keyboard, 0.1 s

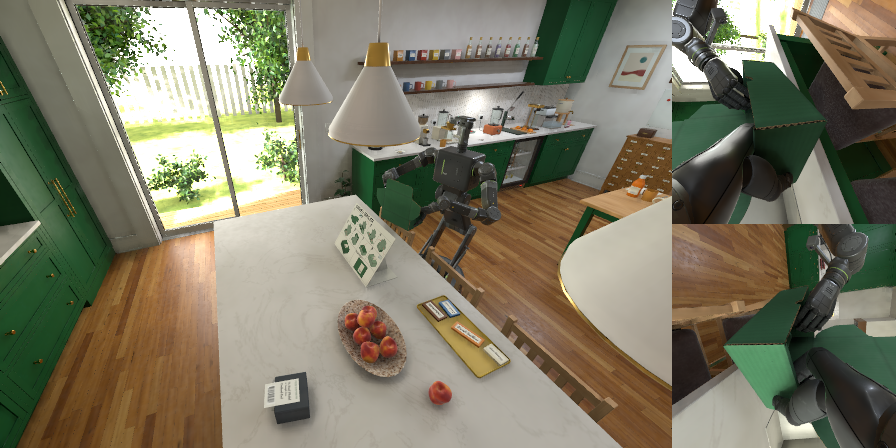R 338 922 1680, -49 76 -43, 66 0 -75, 4, tips 16 35 124, 21 54 125, 4 55 126, -12 56 121, -28 52 108. L 482 945 1519, -53 69 -49, 67 0 -74, 5, tips 11 -36 124, 20 -57 124, 4 -55 126, -13 -56 122, -27 -57 109. Base. Camera 1042, -1 53 85, 100 1 0

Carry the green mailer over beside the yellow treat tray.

R> x4 L> x5 B 7 27 0.0
